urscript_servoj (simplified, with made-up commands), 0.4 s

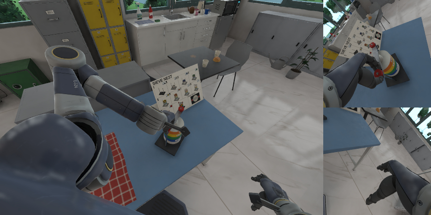R joints 60 -19 -28 126 13 -79 -35, 352 -267 902, 0 1 -100, 100 0 0, 96, tips 15 -12 123, 21 102 125, 4 107 125, -12 107 122, -28 105 102. L joints 52 99 -108 136 45 -74 101, 375 165 1022, 0 0 -100, -100 -9 0, 21, tips 17 -28 124, 25 -63 124, 7 -66 125, -10 -43 56, -22 -41 51. Torso joints 651. Base. Head 30 48. Camera 100 40 1511, 58 33 -74, 50 -87 0
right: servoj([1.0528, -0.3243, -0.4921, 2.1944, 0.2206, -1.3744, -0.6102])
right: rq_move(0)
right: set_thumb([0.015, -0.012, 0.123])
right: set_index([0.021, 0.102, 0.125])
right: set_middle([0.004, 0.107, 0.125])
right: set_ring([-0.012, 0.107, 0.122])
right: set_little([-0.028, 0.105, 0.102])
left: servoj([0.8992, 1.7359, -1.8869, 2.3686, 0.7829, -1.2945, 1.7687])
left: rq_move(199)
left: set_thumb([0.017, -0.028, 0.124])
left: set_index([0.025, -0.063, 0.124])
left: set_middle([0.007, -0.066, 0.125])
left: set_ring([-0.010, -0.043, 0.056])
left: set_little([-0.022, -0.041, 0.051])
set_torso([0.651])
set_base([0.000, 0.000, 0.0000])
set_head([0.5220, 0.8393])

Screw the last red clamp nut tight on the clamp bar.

right: servoj([1.0526, -0.3263, -0.4910, 2.1873, 0.2206, -1.3663, -0.6134])
right: set_index([0.021, 0.106, 0.123])
right: set_little([-0.028, 0.105, 0.101])
left: servoj([1.0211, 1.7066, -1.8837, 2.3687, 0.7534, -1.1347, 1.5262])
left: rq_move(239)
left: set_thumb([0.015, -0.066, 0.106])
left: set_index([0.021, -0.048, 0.119])
left: set_middle([0.006, -0.046, 0.116])
left: set_little([-0.021, -0.041, 0.051])
set_torso([0.653])
set_base([0.000, 0.000, 0.0001])
